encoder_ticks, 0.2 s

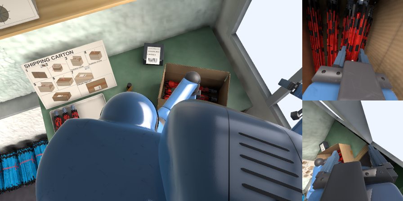R joints 10 22 118 26 -107 4, 595 -209 446, 53 34 -78, 12 -94 -33, 94. L joints -6 14 69 10 -87 -67, 494 138 85, -9 -16 -98, -94 -31 13, 41. Torso joints 841. Base. Camera -58 82 1416, 32 17 -93, 47 -88 0
2161,2293,3394,2349,832,2094,94,1984,2209,2828,2157,1061,1289,41,841,0,0,2048

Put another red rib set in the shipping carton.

2162,2293,3393,2349,832,2094,94,1981,2215,2784,2156,1096,1286,31,841,0,0,2048
